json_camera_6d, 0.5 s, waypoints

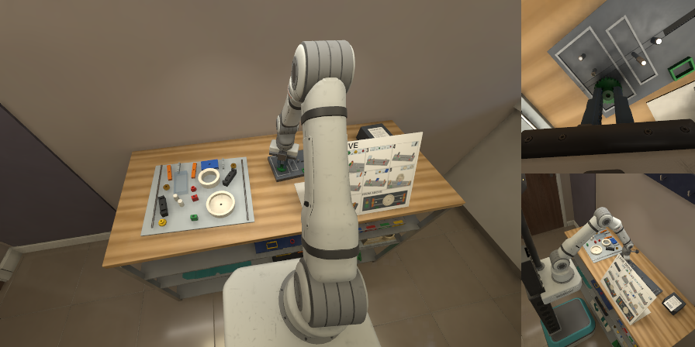R 93 -36 935, -1 62 78, 97 20 -15, 15. Base. Head -9 52. Camera 763, 0 -62 -78
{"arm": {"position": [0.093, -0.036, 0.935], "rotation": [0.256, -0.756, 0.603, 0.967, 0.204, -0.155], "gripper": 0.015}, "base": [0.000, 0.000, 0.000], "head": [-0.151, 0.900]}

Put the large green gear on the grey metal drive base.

{"arm": {"position": [0.093, -0.030, 0.941], "rotation": [0.256, -0.756, 0.603, 0.967, 0.204, -0.155], "gripper": 0.007}, "base": [0.000, 0.000, 0.000], "head": [-0.154, 0.899]}
